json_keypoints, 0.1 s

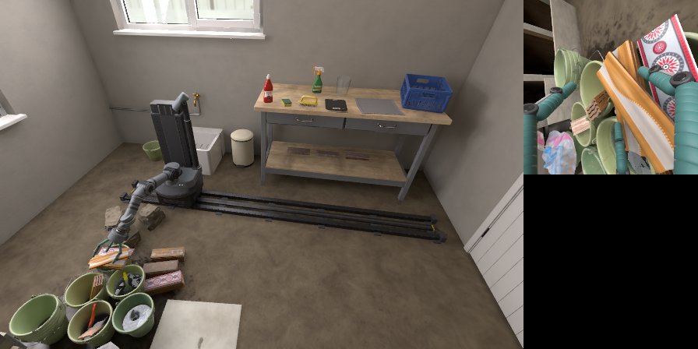R 862 -152 256, 59 -46 -67, -79 -48 -37, 128. Base. Camera 1688 1021 1704, -78 -11 -61, -14 99 0
{"arm": {"points": [790.9, -97.4, 335.4, 920.5, -116.2, 283.2, 803.4, -187.8, 227.9]}, "base": [0.0, 0.0, 0.000]}

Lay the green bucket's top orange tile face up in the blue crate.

{"arm": {"points": [796.5, -89.0, 336.7, 921.0, -128.4, 283.4, 793.4, -180.4, 229.4]}, "base": [0.0, 0.1, 0.000]}
